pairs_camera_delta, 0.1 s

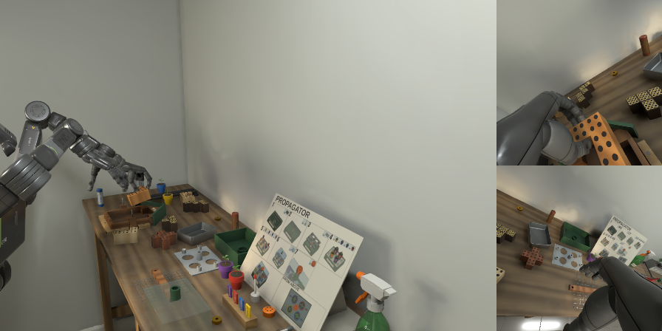R -478 74 1459, 1 97 25, 100 -3 8, 96, tips 15 -12 123, 21 106 124, 4 106 125, -13 107 122, -28 104 102. L -465 102 1885, 24 94 25, -84 33 -43, 25, tips 15 -27 124, 23 -67 125, 7 -67 125, -10 -43 56, -22 -42 51. Base. Camera 713, -1 -97 -25

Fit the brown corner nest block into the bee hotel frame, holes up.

R: position x=+0 y=+0 z=+0 | L: position x=-18 y=+20 z=-9 rotation rx=-2.0 ry=-1.2 rz=+6.8 grip=-15 thumb thumb_x=+1 thumb_y=-11 thumb_z=-3 index index_x=+0 index_y=+5 index_z=-1 middle middle_x=+0 middle_y=+4 middle_z=-1 ring ring_x=+0 ring_y=+0 ring_z=+0 little little_x=+1 little_y=+1 little_z=+1 | base forward=+0 left=+0 turn_left=+0.0
